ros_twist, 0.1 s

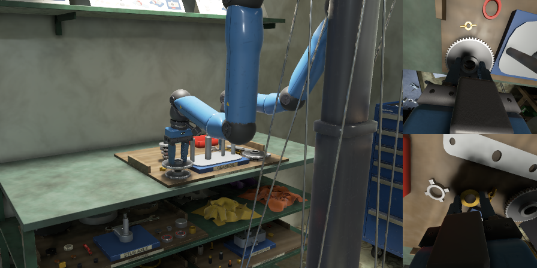R 559 -127 39, 1 0 -100, -79 -62 -1, 43. L 418 217 75, 10 0 -99, 0 -100 0, 42. Base. Camera -764 935 483, 80 -56 -22, -57 -82 1

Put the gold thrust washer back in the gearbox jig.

right_twist: {linear: {x: -0.002, y: -0.003, z: 0.036}, angular: {x: 0.00, y: 0.00, z: 0.00}}
right_gripper: {position: 0.034}
left_twist: {linear: {x: 0.000, y: 0.000, z: 0.000}, angular: {x: 0.00, y: 0.00, z: 0.00}}
left_gripper: {position: 0.032}
cmd_vel: {linear: {x: 0.000, y: 0.000}, angular: {z: 0.00}}
